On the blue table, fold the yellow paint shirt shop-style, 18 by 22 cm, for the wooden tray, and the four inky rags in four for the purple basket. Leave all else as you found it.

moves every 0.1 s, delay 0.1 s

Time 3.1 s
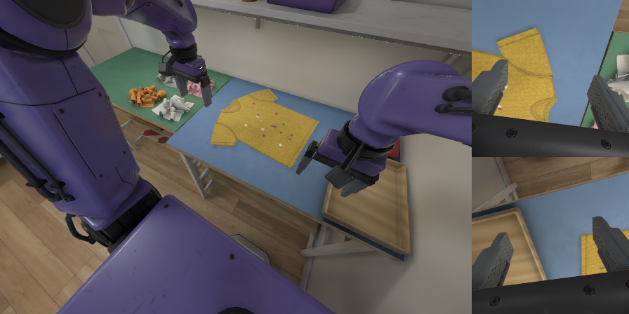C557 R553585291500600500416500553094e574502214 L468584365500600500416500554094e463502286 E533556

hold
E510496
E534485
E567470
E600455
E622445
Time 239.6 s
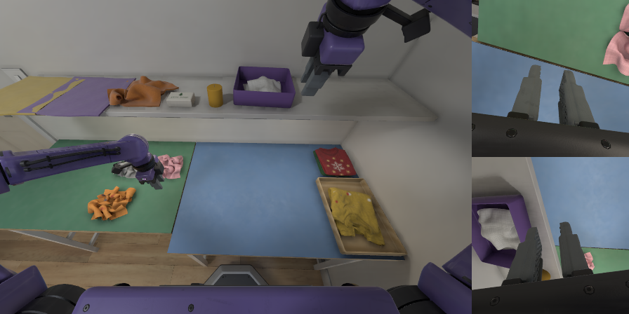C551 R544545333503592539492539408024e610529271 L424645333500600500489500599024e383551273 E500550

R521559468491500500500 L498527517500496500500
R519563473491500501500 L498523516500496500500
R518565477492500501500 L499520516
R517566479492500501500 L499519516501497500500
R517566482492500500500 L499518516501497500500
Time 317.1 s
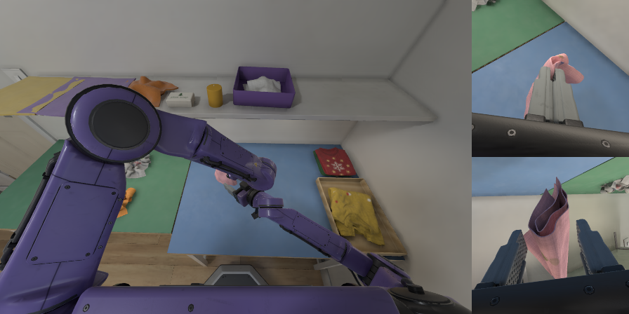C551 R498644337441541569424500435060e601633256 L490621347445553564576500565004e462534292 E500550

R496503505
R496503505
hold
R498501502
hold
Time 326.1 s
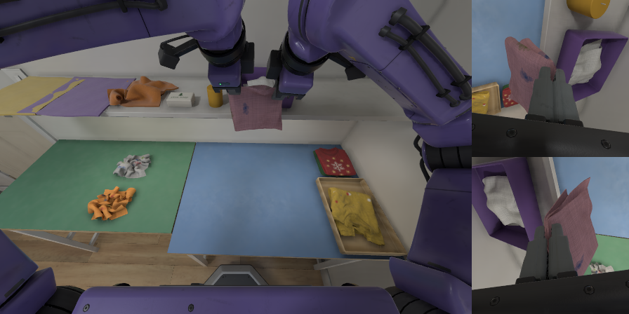C551 R528543342499577564492563423006e599545293 L502540342512577563504436577004e422514272 E500550

R515447541520501499500e493497503 L515449540519500498500
R516458550520501498500e493508508 L515459548520500498500
R515473559519501498500e491519514 L514474557518500498500
R514486565517500498500e488526518 L513487563516499498500
R512496569514500499500e489528517 L511496568514499499500
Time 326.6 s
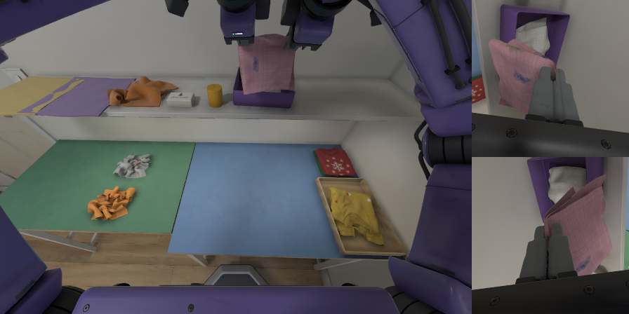C550 R534524362501557582493582443006e594547296 L509522361513557581502418558004e432515277 E500550

R511501571513500499500e488525515 L511501569513500499500
R511504571512501499500e487521513 L510504569512500499500
R510506570511501499500e486517511 L509507569511500499500
R508509568510500499500e485514510 L508510569510500499500
R508511566510500499500e484511509 L507513567510500499500
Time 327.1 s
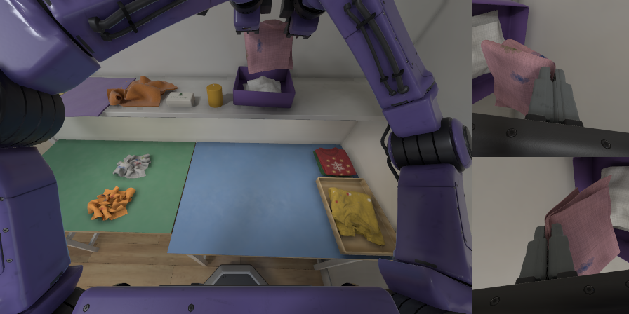C551 R538525390502545589493589455006e588554301 L512523389513545588500411545004e445524288 E500550

R506511556509500499500e486508507 L506513556508500499500
R505510544e486506506 L504511543507500499500
R503506526 L502507526
R500503512503500500500
hold
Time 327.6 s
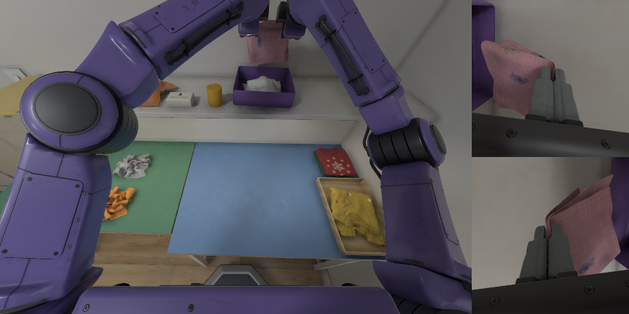C551 R540528406502539592494592462006e583556303 L514527405513538591500408539004e455533293 E500550

R499500500501500500500
hold
R501501501
hold
R500500500
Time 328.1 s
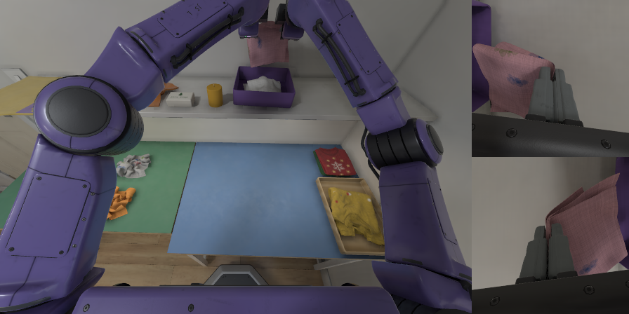C551 R540529407502538593494593463006e583556303 L514527405513537592499407538004e456533294 E500550

hold
hold
hold
hold
hold
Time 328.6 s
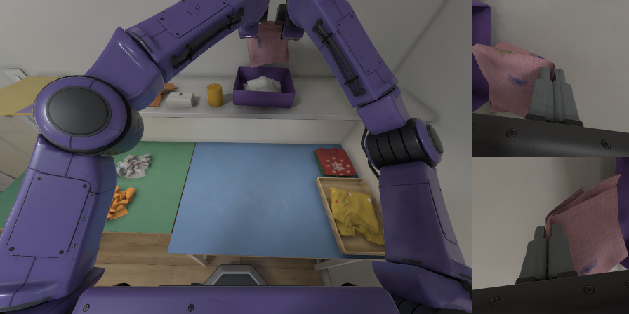C551 R540529407502538593494593463006e583556304 L514527405513537592499407538004e456533294 E500550

hold
hold
hold
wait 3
R498504504501500500500 L498503503
R496509509 L496507507501500500500
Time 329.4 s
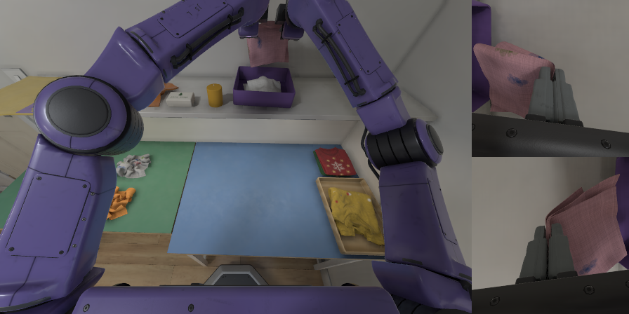C551 R540529407502537593494593463006e583556304 L514527406513537592499407538004e455533294 E500550

R493517514503500501500 L494515511502500500500
R492524516504500501500 L492522513503499500500
R493530512 L493529510
R495534506e508519502 L496534504
R498535497498500500500e508519502 L498535497498500500500
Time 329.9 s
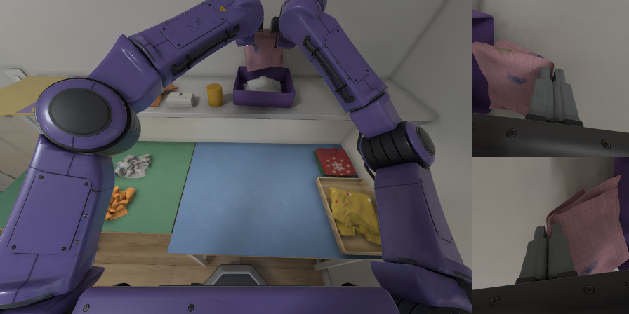C551 R537538412502534594493594466006e584561304 L511536409513535593499406535004e452535295 E500550

R500535490494500500500 L499534490495501501500
R500531481491500500500 L499529482492501501500
R500527474490500501500 L499525474490500501500
R499524469489500501500e516509495 L499522469489500501500
R500522466488499501500e514509496 L500521467489500501500e483490495
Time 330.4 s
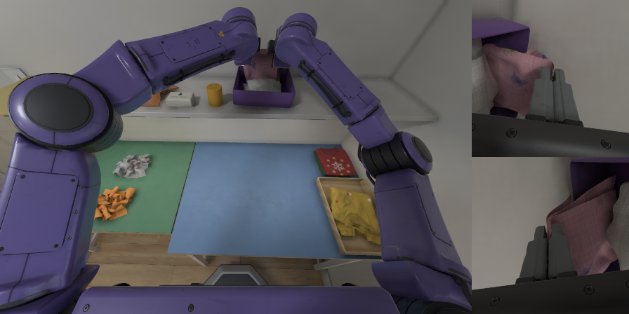C551 R537549406502542591493591459006e589566303 L511547404513542590500410543004e445532294 E500550

R500523466487499501500 L500521467487501502500e485493496
R500524467485499501500 L500523468485501502500e488496497
R500526467483500501500 L501523468483501502500e491497498
R500524468483500501500 L500522469483500502500e493498498
R500520471485500501500 L501518472485500501500
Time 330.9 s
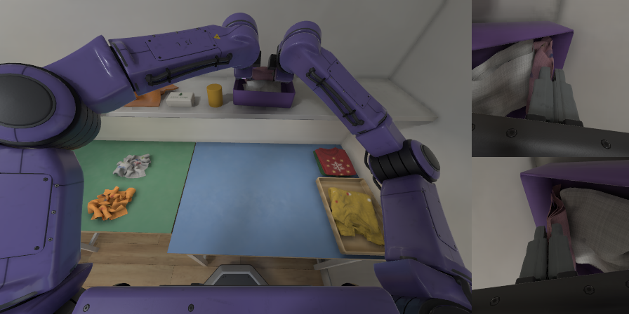C551 R537560393500558581492581442006e594569302 L511556391513558580502419559004e440530293 E500550

R500515477488500500500 L500514478489500501500
R500509486 L500509487
hold
L500502498498500500500
hold
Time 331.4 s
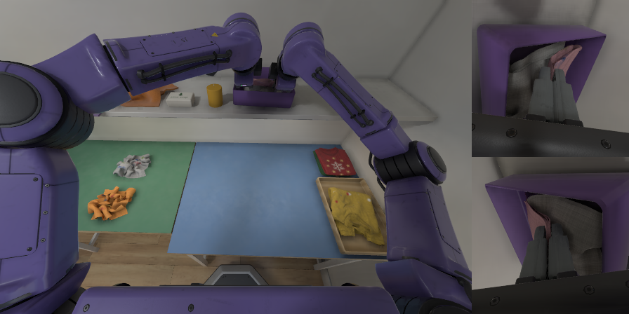C551 R537564386500568574492573433006e595569301 L511561384512567573503426568004e439529292 E500550

hold
hold
hold
R500500500500500500514 L500500500500500500514
R500500500500500500512
hold
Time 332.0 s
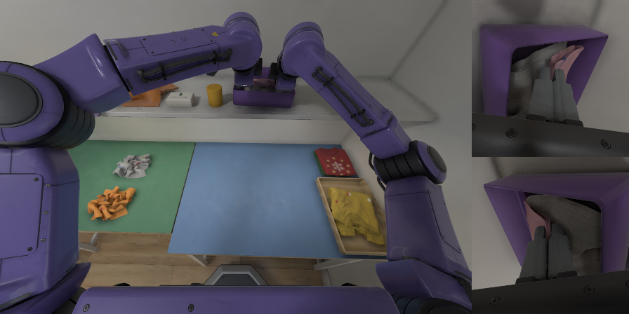C551 R537564386500568573492573432019e595569301 L511561384512568572503427568018e439529292 E500550

hold
R500499499 L500499499
R500498498 L499498498
R499495495 L499495495
R499491490 L498491490
